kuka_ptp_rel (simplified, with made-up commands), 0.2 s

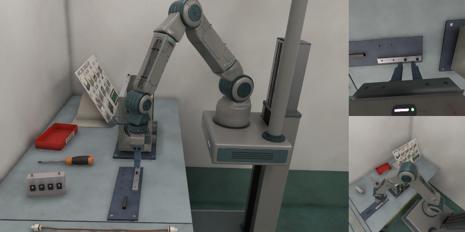R joints -21 37 18 112 -20 34 52, 447 272 62, 0 0 -100, 0 -100 0, 22. Torso joints 505. Base. Camera 389 1250 639, -6 -92 -38, -100 4 6

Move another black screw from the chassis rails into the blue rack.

PTP_REL {A1 1.08, A2 -2.00, A3 0.79, A4 0.28, A5 0.94, A6 1.65, A7 -1.16}
